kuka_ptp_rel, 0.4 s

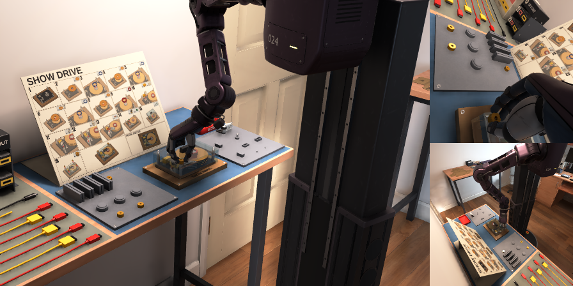R joints -42 71 -44 116 140 58 -48, 138 -346 75, 0 0 -100, 88 -48 0, 9, tips 12 28 105, 20 50 106, 5 49 106, -9 35 48, -18 35 44. Torso joints 914. Base. Camera 859 833 754, -52 -74 -41, -83 55 6

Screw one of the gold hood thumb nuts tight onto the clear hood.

PTP_REL {A1 -0.06, A2 0.74, A3 -0.41, A4 -0.43, A5 -1.92, A6 -1.61, A7 -0.24}
GRIP(13.8)
SET_thumb({thumb_x -1.2, thumb_y -13.2, thumb_z 3.2})
SET_index({index_x 0.9, index_y 7.8, index_z 1.9})
SET_middle({middle_x 0.7, middle_y 7.8, middle_z 2.1})
